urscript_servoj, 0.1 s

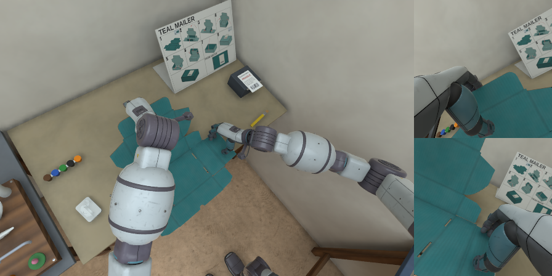R joints 27 46 -36 107 26 -55 47, 632 -235 25, 4 17 -99, 100 -1 3, 61, tips 21 17 153, 30 99 155, 6 99 154. L joints 57 19 -44 94 18 -82 47, 799 15 234, 10 -8 -99, -99 -3 -10, 74, tips 22 -10 153, 30 -105 155, 6 -105 155. Torso joints 550. Base. Camera 456 173 950, 22 -37 -90, -62 -76 16
servoj([0.4653, 0.7955, -0.6314, 1.8636, 0.4537, -0.9653, 0.8125]) # right
rq_move(124) # right
set_thumb([0.021, 0.017, 0.153]) # right
set_index([0.030, 0.099, 0.155]) # right
set_middle([0.006, 0.099, 0.154]) # right
servoj([0.9968, 0.3253, -0.7686, 1.6444, 0.3109, -1.4280, 0.8185]) # left
rq_move(96) # left
set_thumb([0.022, -0.010, 0.153]) # left
set_index([0.030, -0.105, 0.155]) # left
set_middle([0.006, -0.105, 0.155]) # left
set_torso([0.550])
set_base([0.000, 0.000, 0.0000])

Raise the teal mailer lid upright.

servoj([0.4656, 0.7909, -0.6348, 1.8488, 0.4598, -0.9557, 0.8076]) # right
rq_move(106) # right
set_thumb([0.022, 0.014, 0.153]) # right
set_middle([0.005, 0.108, 0.156]) # right
servoj([0.9799, 0.3613, -0.7750, 1.7901, 0.3102, -1.5183, 0.8658]) # left
rq_move(98) # left
set_thumb([0.022, -0.011, 0.153]) # left
set_index([0.030, -0.103, 0.155]) # left
set_middle([0.006, -0.106, 0.155]) # left
set_torso([0.549])
set_base([0.000, 0.000, 0.0001])
